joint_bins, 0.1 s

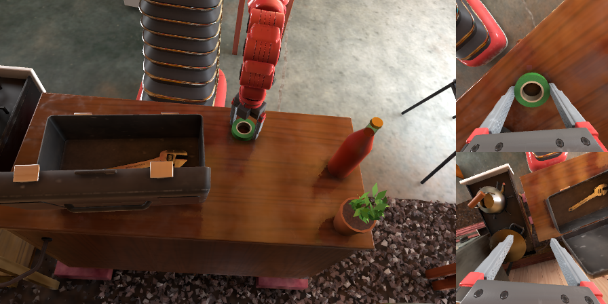R joints 3 34 7 1 -3 -35 1, 711 -309 351, 0 0 -100, 31 95 0, 80. L joints -13 5 27 19 53 -32 -28, 513 301 16, 1 0 -100, 50 87 0, 71. Torso joints 754. Camera 1080 238 849, -50 2 -87, -11 99 9

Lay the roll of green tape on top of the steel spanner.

129 128 128 128 128 128 128 255 133 130 129 132 131 124 135 207 128
